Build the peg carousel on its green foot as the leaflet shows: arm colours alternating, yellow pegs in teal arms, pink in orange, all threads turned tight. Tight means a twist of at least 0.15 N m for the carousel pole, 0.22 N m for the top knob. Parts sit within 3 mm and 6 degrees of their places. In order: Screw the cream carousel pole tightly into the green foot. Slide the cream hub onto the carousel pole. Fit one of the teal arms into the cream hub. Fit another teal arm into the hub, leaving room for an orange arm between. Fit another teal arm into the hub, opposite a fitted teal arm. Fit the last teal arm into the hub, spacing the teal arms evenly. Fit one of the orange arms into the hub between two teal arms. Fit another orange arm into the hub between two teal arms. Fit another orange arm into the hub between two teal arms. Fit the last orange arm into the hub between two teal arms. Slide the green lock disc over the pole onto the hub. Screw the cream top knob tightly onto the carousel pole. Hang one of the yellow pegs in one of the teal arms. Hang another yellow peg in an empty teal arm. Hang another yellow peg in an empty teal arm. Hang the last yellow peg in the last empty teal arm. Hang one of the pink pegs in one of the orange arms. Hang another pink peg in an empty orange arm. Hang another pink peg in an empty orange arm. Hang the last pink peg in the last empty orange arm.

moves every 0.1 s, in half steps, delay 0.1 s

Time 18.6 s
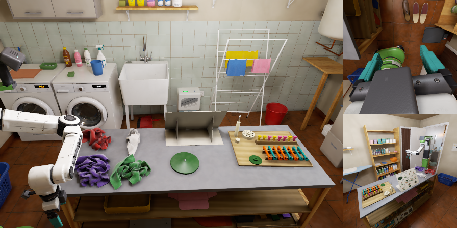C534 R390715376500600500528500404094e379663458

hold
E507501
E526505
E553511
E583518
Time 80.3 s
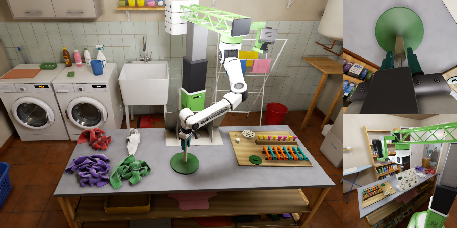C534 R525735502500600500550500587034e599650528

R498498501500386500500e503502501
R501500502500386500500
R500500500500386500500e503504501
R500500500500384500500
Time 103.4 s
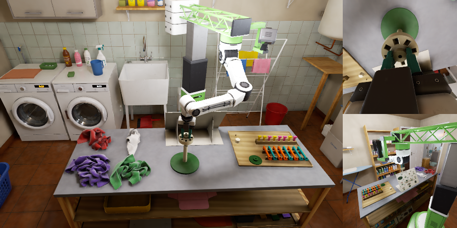C534 R525714502500600500401500515031e603649527

R500510500
R501510502
R501510502
R500508500
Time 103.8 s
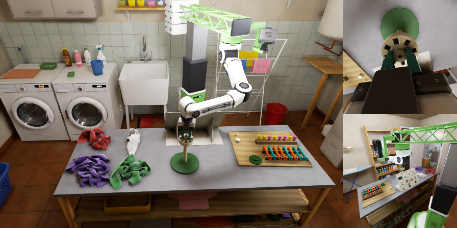C534 R525716502500600500401500515031e603650528

R500508500
R498510501
R498510501
R500510500
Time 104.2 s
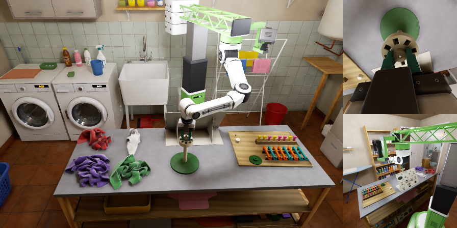C534 R525718502500600500401500515031e602651528

R501510502
R501510502
R500508500
R500508500
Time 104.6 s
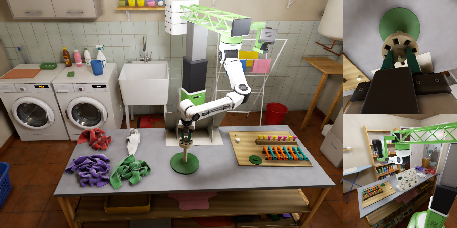C534 R525721502500600500401500515031e602653528

R500510500e500498500
R500510500
R500508500
R500510500
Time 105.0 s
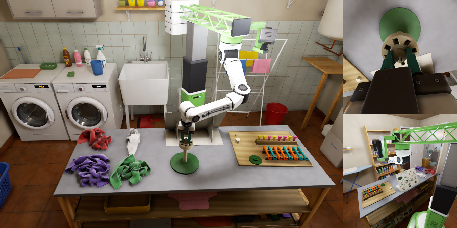C534 R525723502500600500401500515031e602653528

R500508500
R500504500
hold
hold
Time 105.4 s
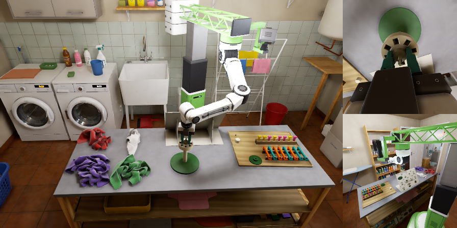C534 R525725502500600500401500515031e602654529

R501500502501500502513
hold
R501500502500500500500
R498500501
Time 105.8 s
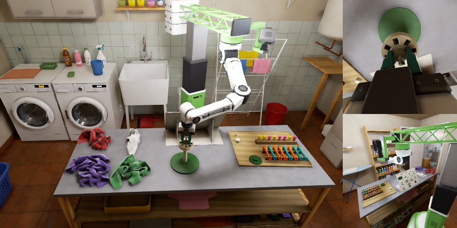C534 R525725502500600500401500515031e602654529

hold
hold
R500496500
R500478500
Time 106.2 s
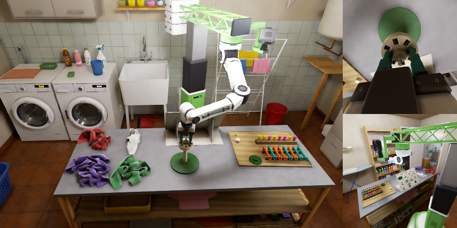C534 R525725502500600500401500515044e602654529

R500458500
R500444500
R504442501500500500480
R518458505e522474495
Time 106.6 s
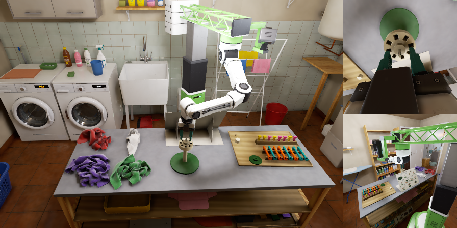C534 R525716502500600500401500515044e603651528

R537478505
R568500508
R594514512500498500500
R612524516e607512526
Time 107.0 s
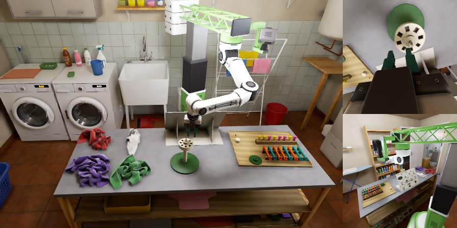C534 R533712503500600500401500515028e612648528

R619530518502496499500e608514535
R623532517502496499500e609516545
R623536517500496500500e605516552
R623534517500496500500e601512558
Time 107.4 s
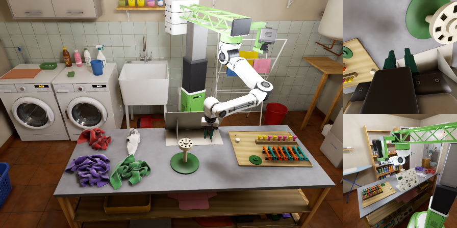C534 R562719507500600500401500512024e635652536

R623534517502496499500e594512564
R623534517502496499500e587510569
R623534517499496498500e582506572
R623534515499496498500e575506575
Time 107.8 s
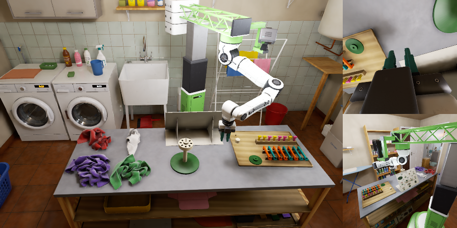C534 R585726510499600500400499509024e656654550

R623534515500496500500e569502578
R623534517500496500500
R623534517500496500500
R623534517502496499500
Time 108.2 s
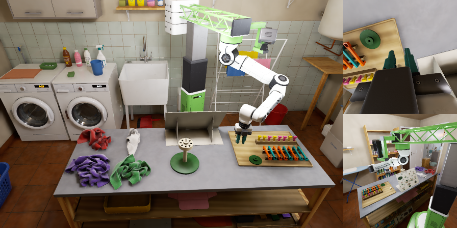C534 R615734514500600500400500506024e672655567

R623534517502496499500e539496569
R623534517499496498500
R623532515499496498500
R621534518500496500500
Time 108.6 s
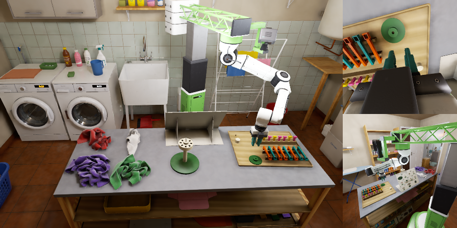C534 R642742517500600500400500503024e681656583

R619536516500496500500e514508550
R605536514e509506533
R585536510
R555534507
